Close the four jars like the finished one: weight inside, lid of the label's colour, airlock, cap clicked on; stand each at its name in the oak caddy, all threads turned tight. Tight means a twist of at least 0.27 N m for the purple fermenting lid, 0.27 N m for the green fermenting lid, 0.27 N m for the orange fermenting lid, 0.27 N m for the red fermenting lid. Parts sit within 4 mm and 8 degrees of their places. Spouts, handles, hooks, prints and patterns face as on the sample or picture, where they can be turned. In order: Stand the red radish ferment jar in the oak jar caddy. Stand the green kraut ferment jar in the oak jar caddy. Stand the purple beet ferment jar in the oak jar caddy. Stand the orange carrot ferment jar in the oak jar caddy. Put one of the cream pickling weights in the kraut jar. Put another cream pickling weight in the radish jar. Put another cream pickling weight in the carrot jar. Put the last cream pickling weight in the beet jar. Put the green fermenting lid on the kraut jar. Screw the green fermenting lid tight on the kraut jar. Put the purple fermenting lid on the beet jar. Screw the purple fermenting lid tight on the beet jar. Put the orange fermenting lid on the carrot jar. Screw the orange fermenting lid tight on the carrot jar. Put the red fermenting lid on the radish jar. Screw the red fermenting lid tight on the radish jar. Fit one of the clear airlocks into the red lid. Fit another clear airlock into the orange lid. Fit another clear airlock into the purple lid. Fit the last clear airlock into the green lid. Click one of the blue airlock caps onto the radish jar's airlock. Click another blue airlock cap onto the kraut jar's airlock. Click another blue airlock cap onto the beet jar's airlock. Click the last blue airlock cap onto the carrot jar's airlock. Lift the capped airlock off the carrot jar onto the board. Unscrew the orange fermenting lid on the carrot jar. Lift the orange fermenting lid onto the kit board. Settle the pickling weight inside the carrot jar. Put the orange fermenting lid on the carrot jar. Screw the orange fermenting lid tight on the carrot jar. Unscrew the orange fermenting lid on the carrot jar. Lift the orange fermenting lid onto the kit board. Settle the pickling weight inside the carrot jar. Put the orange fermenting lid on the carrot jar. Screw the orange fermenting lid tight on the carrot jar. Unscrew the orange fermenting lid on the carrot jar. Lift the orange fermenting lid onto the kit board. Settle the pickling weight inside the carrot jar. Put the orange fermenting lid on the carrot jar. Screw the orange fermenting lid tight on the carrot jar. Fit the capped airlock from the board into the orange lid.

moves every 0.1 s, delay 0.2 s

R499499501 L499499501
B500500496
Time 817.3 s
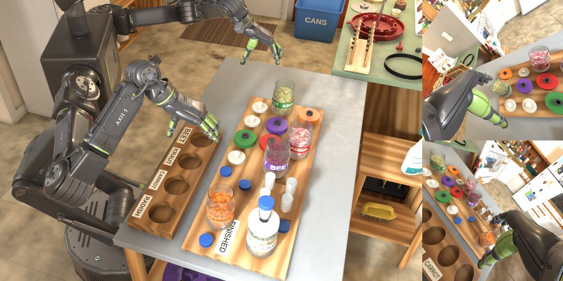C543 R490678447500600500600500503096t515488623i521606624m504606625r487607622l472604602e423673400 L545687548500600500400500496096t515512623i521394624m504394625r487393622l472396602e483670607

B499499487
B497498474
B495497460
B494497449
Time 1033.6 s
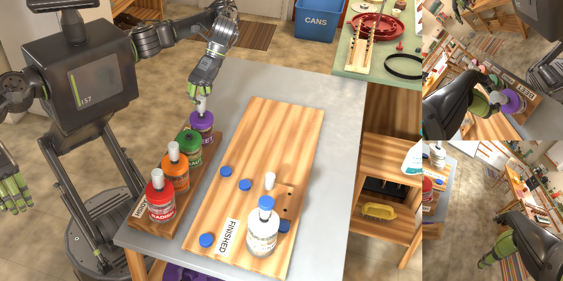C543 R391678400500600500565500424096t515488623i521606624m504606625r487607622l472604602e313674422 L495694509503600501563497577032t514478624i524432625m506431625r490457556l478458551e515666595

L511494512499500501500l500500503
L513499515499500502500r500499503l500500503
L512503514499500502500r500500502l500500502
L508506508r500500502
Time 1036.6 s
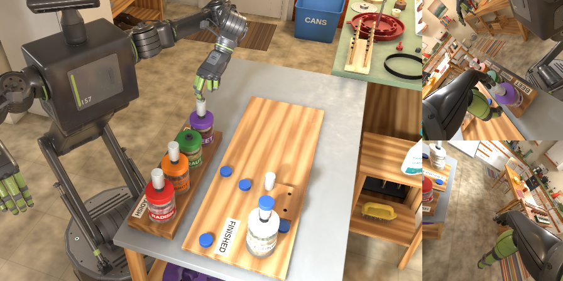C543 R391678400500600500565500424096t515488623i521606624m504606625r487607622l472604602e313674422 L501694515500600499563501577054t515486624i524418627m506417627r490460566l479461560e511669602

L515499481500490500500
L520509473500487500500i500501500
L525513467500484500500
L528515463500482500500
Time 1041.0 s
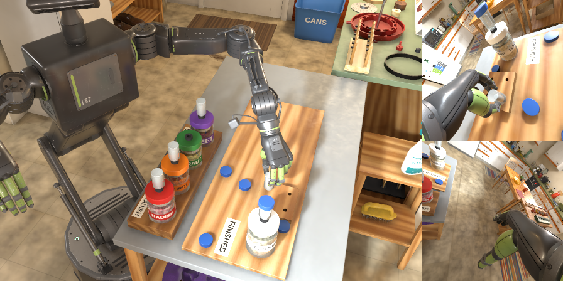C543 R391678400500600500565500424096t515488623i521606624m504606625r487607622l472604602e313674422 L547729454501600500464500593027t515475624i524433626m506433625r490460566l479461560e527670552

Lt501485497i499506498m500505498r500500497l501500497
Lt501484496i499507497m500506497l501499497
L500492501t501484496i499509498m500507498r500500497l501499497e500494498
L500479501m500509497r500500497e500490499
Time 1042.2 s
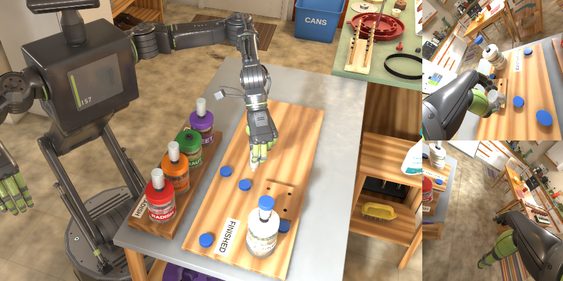C543 R391678400500600500565500424096t515488623i521606624m504606625r487607622l472604602e313674422 L533711462501600500480501598025t515474624i524434625m506434625r490459557l479459552e527664560

L452475525501516501500e496491518
L452476525500516501500m500508497r500498499
L452476525500516501500
L453476525501516500500
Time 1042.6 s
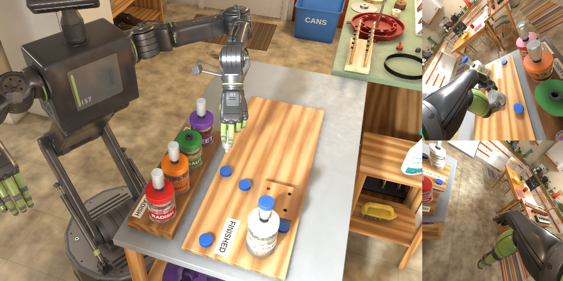C543 R391678400500600500565500424096t515488623i521606624m504606625r487607622l472604602e313674422 L512700472501600500504500600025t515474624i524434625m506434625r490458557l478458551e525661569

L457478522501515500500
L465483518500512501500
L474490514500509501500
L483501509501506501500
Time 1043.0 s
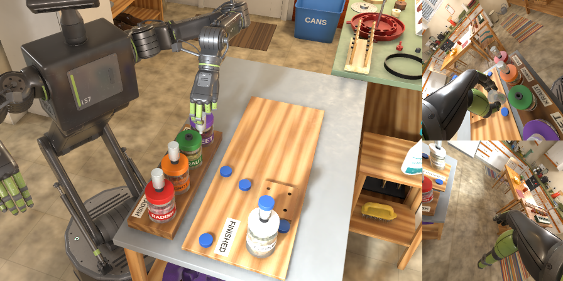C543 R391678400500600500565500424096t515488623i521606624m504606625r487607622l472604602e313673422 L493691481501600500525500597025t515474624i524434625m506434625r490457556l478458551e524659573

L491507505501503501500
L497506502
L500503501
hold
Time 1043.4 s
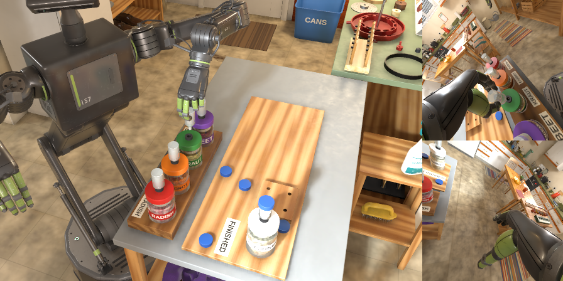C543 R391678400500600500565500424096t515488623i521606624m504606625r487607622l472604602e313673422 L487691484500600500533500595025t515474624i524434625m506434625r490457556l478458551e523659574

hold
hold
L498503498
L496507495
L496510496e501499497
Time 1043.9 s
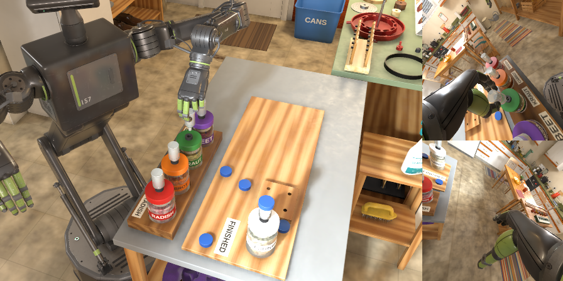C543 R391678400500600500565500424096t515488623i521606624m504606625r487607622l472604602e313673422 L487692484500600500532500595025t515474624i524434625m506434625r490457556l478458551e524659574

L499510500
L500509501
L500507501
L500504501
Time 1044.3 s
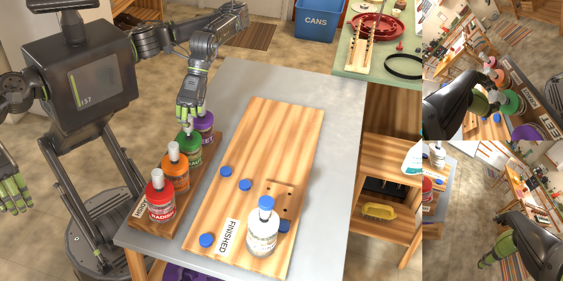C543 R391678400500600500565500424096t515488623i521606624m504606625r487607622l472604602e313674422 L486696483500600500533500595025t515474624i524434625m506434625r490457556l478458551e524659573

hold
hold
L501501501500501500500t501492498i499504499m500504498
L501498501t500499500i500500501m500501500
L500491501500500500500t500502500i500498500m500498500
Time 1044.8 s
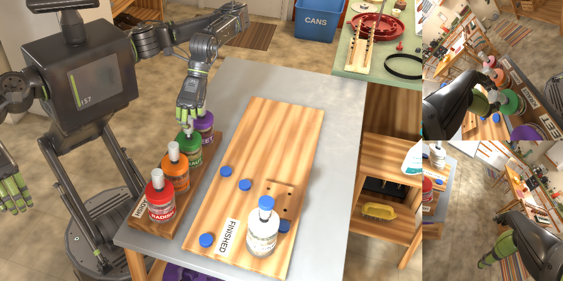C543 R391678400500600500565500424096t515488623i521606624m504606625r487607622l472604602e313674422 L486698483500600500533500595025t515474624i524435625m506434625r490457556l478458551e524660574

L500484501t500504500i500496500m500496500
L500481501t500510500i500488499m500488500r500501502l500501501
L500483502t500510500r500500504l501503503
L502488508t500506500r500501504l500501504
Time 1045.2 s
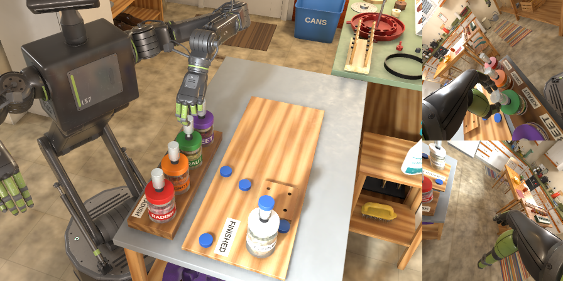C543 R391678400500600500565500424096t515488623i521606624m504606625r487607622l472604602e313674422 L486693483500600500533500594032t515478624i524431626m506431625r490457556l478458551e524659573

L504494515r500503504l500501503
L506499518r500503504l500501506
L506502517r500501505
L503506511
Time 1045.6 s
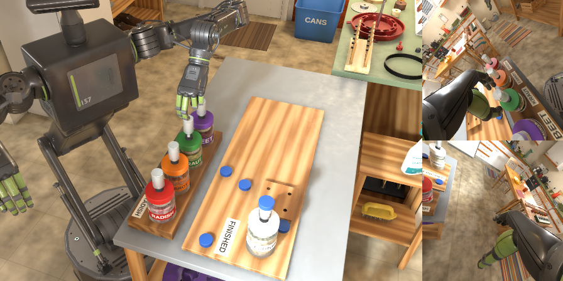C543 R391679400500600500565500424096t515488623i521606624m504606625r487607622l472604602e313674422 L487689487500600500533500594049t515485624i524421625m506421626r490459561l478460555e523658576

L501509504r500500502
L500511501r500500501
L500511501
L501514502
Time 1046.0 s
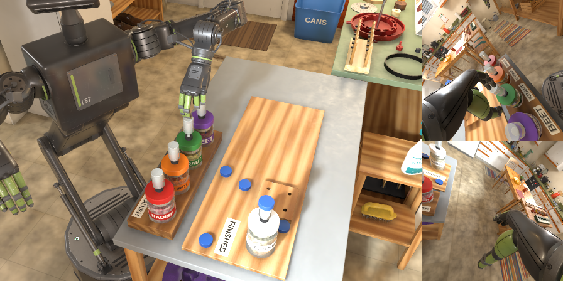C543 R391678400500600500565500424096t515488623i521606624m504606625r487607622l472604602e313674422 L488692490500600499533500594049t515486624i524421625m506421625r490460565l478461559e522661581

L501517502
L502520502i500499501m501499501
L502520502
L502517502i499499501
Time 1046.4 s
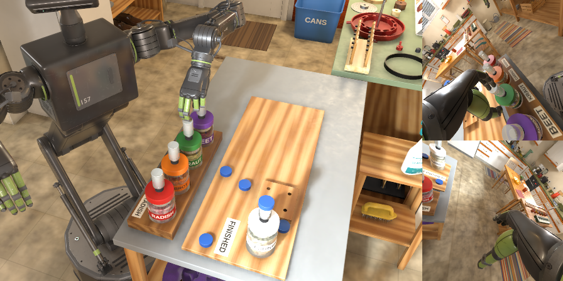C543 R391678400500600500565500424096t515488623i521606624m504606625r487607622l472604602e313674422 L488696490500600497533503594048t515486624i524422625m506422624r490460566l478461559e521663583

L502517502
Li499498502m500498502
Lm500497502
L502516502i499497502
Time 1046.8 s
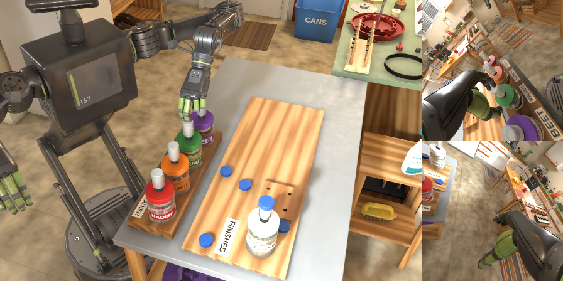C543 R391678401500600500565500424096t515488623i521606624m504606625r487607622l472604602e313674422 L488696490499600495533505594048t515486624i524423625m506423624r490460566l478461559e521664584

L502510502
L503504502i499496501m501496501e502494495
L502499501m501497501
L501492500
L500482498
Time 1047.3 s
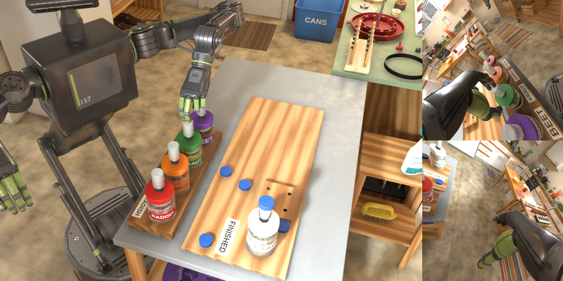C543 R391678400500600500565500424096t515488623i521606624m504606625r487607622l472604602e313673422 L488695491499600497533503594050t515486624i524420626m506420626r490460566l478461559e521662583

L501475494i500501499m500501499
L502480483501499500500i501502499m499502499
L504491472500498500500
L506505462500497500500
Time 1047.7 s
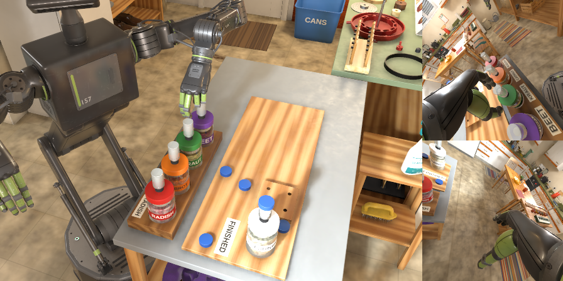C543 R391678400500600500565500424096t515488623i521606624m504606625r487607622l472604602e313673422 L489689489500600500533500594051t515486624i523419626m507419626r490460566l478461559e522660580

L507516456500497500500e506493462
L507522452500497500500
L507523449499497500500
L507524447499496500500
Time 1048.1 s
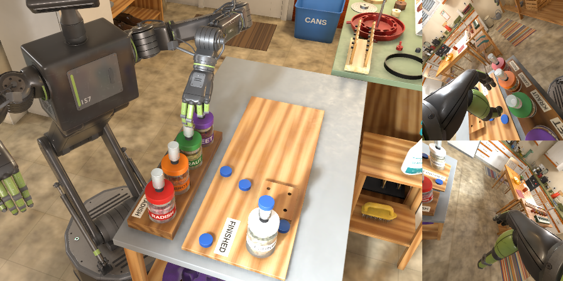C543 R391678400500600500565500424096t515488623i521606624m504606625r487607622l472604602e313673422 L491690474500600501530499595050t515486624i524421625m506421625r490460566l478461559e525656565

L508524447499496499500
L508525447499496499500
L508525447499497500500e493508455
L508524448498497500500e489508453
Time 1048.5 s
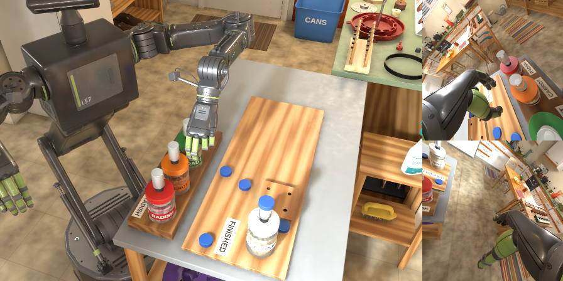C543 R391678400500600500565500424096t515488623i521606624m504606625r487607622l472604602e313674422 L494701451500600501525499597050t515485624i524421625m506421625r490460566l478461559e525657545

L508524449498496500500
L507526450499496500500
L507530453499497500500
L506536464499498499500
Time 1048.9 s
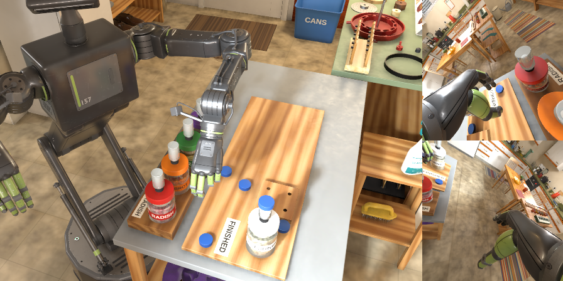C543 R391679400500600500565500424096t515488623i521606624m504606625r487607622l472604602e313674422 L498712428500600501520499598050t515485624i524421625m506421625r490460566l478461559e521662525

L505540475499498499500
L503534487e491518487
L502524496e495510493
L501513500e498507499
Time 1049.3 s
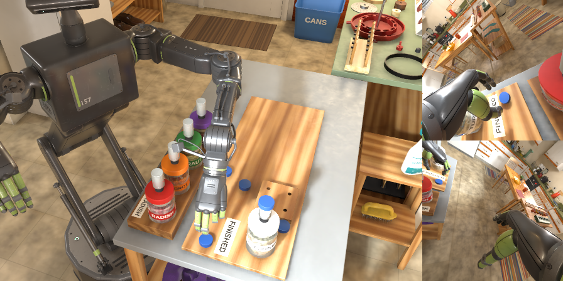C543 R391679400500600500565500424096t515488623i521606624m504606625r487607622l472604602e313674422 L500729411500600501516499599050t515485624i524421625m506421625r490460566l478461559e513673508

L500506501e499505500
hold
hold
hold
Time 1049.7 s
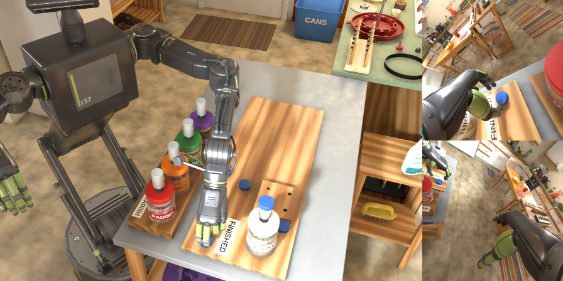C543 R391679400500600500565500424096t515488623i521606624m504606625r487607622l472604602e313673422 L500735410500600500516500599050t515485624i524421625m506421625r490460566l478461559e513675508

hold
L500507500
L499516499
L498518500
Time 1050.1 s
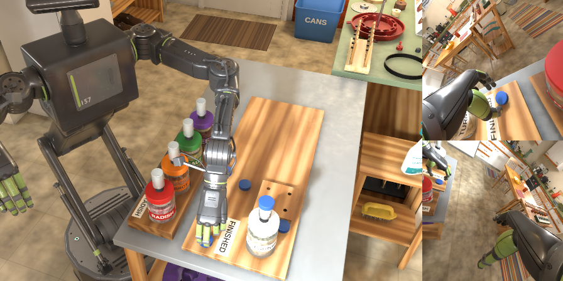C543 R391679400500600500565500424096t515488623i521606624m504606625r487607622l472604602e313673422 L500735410500600500516500599050t515485624i524421625m506421625r490460566l478461559e513675508

L499514501
L500510501
L500509501
L500505501
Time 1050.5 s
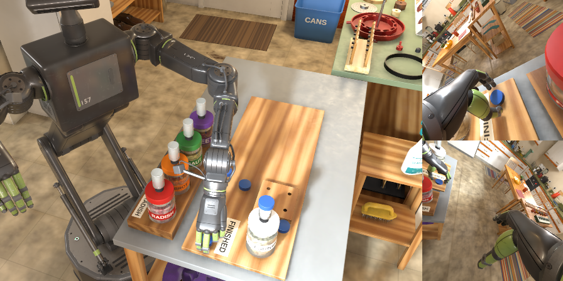C543 R391679400500600500565500424096t515488623i521606624m504606625r487607622l472604602e313674422 L500742409500600500516500599050t515485624i524421625m506421625r490460566l478461559e511679507

hold
hold
hold
Lt500488500i500511500m500511500
Lt500496500i500502500m500502500
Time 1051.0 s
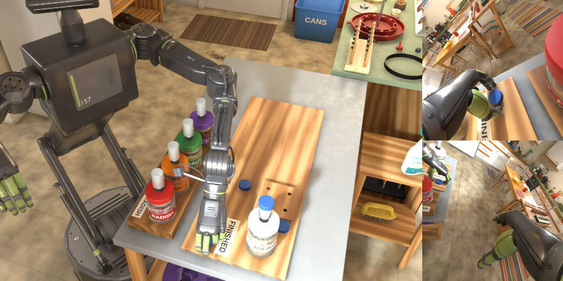C543 R391679400500600500565500424096t515488623i521606624m504606625r487607622l472604602e313674422 L500743409501600500516500599049t515486624i524422625m506421625r490460566l478461559e511680507

Lt501490499i499505499m500504499r500500498l501499498
Lt501484497i499507499m500506498r500500497
L500495502t501483497i499508499m500508498r500500497l501499497
L500482502i499508499r500500497
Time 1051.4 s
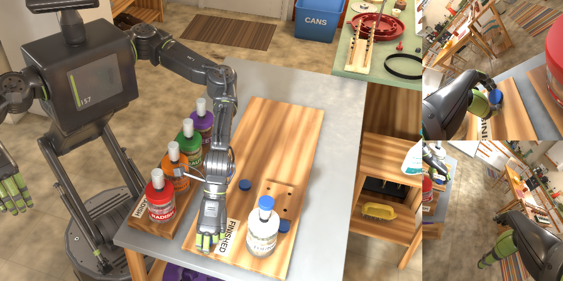C543 R391679400500600500565500424096t515488623i521606624m504606625r487607622l472604602e313674422 L500743409501600500516500599034t515477624i523427625m506428624r490460564l479461558e511680506

L499465502i499509498m500507498r500500497l500500498e504479504
L497450504t501487497r500500497l500500498e505471504
L493444507m500506499r500500497l500500498e504468505
L489443510l500499498
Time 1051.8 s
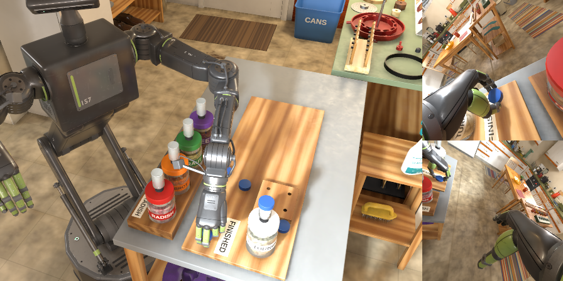C543 R391679400500600500565500424096t515488623i521606624m504606625r487607622l472604602e313674422 L500734409501600500516500599032t515476624i524428625m506429624r490460561l479460555e512676507

L483445514r500499497l500499498
L477447518
L471452522l500499498
L467456525e501470513
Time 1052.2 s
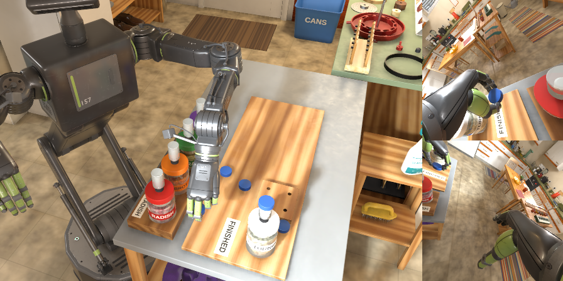C543 R391679400500600500565500424096t515488623i521606624m504606625r487607622l472604602e313674422 L492708415500600500516500599032t515476624i524428625m506430625r490459557l478459552e515660512

L465461527r500499499e499471511
L466465526e498474511
L469474524
L473484521r499498499
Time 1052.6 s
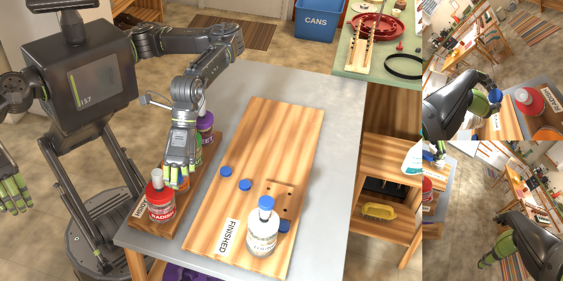C543 R391679400500600500565500424096t515488623i521606624m504606625r487607622l472604602e313673422 L479692424500600500516500599032t515476624i524429625m506430625r490458556l478458551e515650517

L479495516
L489505509
L496509504
L499508502
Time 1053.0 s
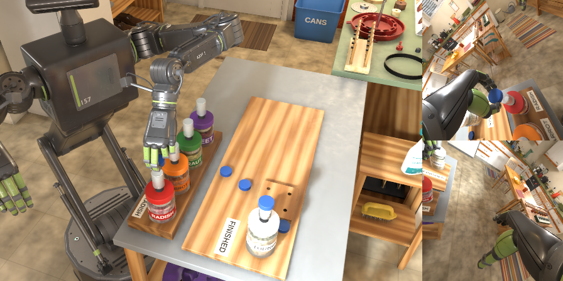C543 R391679400500600500565500424096t515488623i521606624m504606625r487607622l472604602e313674422 L469687431500600500516500599032t515476624i524428625m506430625r490457556l478458551e514644519

L500505502
L500504502
hold
L500500501
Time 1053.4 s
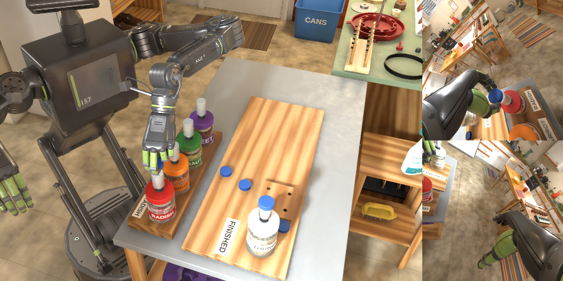C543 R391679400500600500565500424096t515488623i521606624m504606625r487607622l472604602e313674422 L468690432500600500516500599032t515476624i524428625m506430625r490457556l478458551e515645519

hold
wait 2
L500506500
L500513499
L500515500
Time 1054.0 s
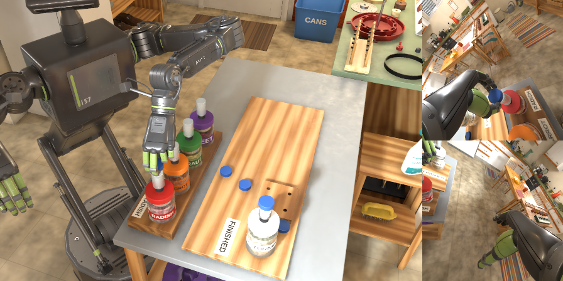C543 R391679400500600500565500424096t515488623i521606624m504606625r487607622l472604602e313674422 L468691431500600500516500599032t515476624i524428625m506430625r490457556l478458551e515646519

L500511501e500502499
hold
L500500502
hold
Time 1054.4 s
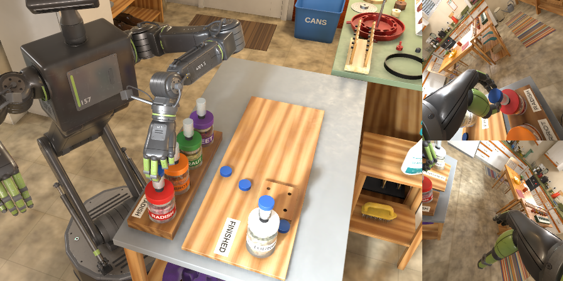C543 R391679400500600500565500424096t515488623i521606624m504606625r487607622l472604602e313674422 L468697431500600500516500599032t515476624i524429625m506430625r490457556l478458551e515648518

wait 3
L501499501
hold
hold
Lt501490498i499506499m500505499
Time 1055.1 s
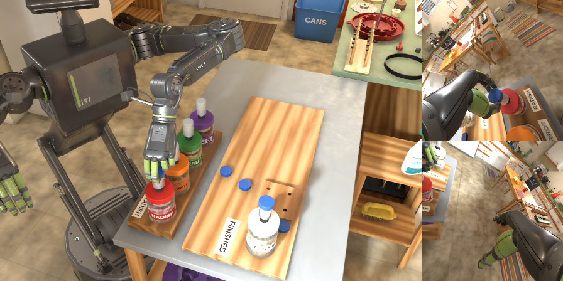C543 R391679400500600500565500424096t515488623i521606624m504606625r487607622l472604602e313674422 L468697431500600500516500599032t515476624i524429625m506430625r490457556l478458551e515648518

Lt500497500i500502500m500502500
Lt500501500i500499500m500499500
Lt500503500i500497500m500497500
Lt500504500i500495500m500495500
Lt500507500i500493500m500493500r500502504l501502502
